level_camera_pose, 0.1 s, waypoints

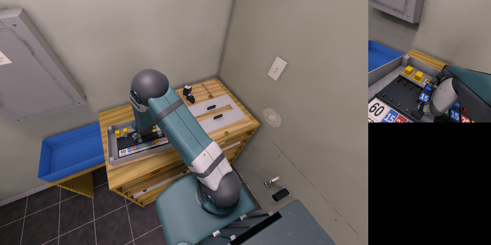R -308 779 478, -33 93 -12, -34 1 94, 27, tips 15 18 124, 15 75 125, 6 44 63. Base. Head -24 54. Camera 870, 0 81 59, 100 0 0
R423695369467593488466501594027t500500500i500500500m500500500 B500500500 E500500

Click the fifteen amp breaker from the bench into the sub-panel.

R423695369467593487466501594029t500497500i500503500
